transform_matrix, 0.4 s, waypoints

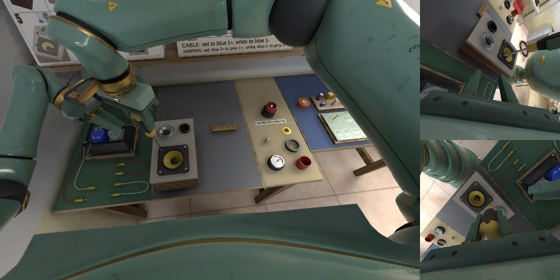R 380 144 274, 0 0 -100, 48 88 0, 31. L 445 267 186, -25 -70 -67, -83 -20 52, 40. Base. Head -5 59. Camera 126 -5 597, 51 -4 -86, -9 -100 0
right matrix: -0.880 0.475 0.002 0.380 0.475 0.880 -0.003 0.144 -0.003 -0.002 -1.000 0.274; gripper: 0.031
left matrix: 0.496 -0.832 -0.249 0.445 -0.683 -0.197 -0.703 0.267 0.536 0.519 -0.666 0.186; gripper: 0.040
base: 0.000 0.000 0.000
head: -0.085 1.036

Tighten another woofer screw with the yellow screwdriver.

right matrix: -0.178 0.984 -0.003 0.384 0.984 0.178 -0.003 0.146 -0.002 -0.003 -1.000 0.273; gripper: 0.001
left matrix: 0.495 -0.833 -0.249 0.445 -0.684 -0.196 -0.703 0.267 0.537 0.518 -0.666 0.186
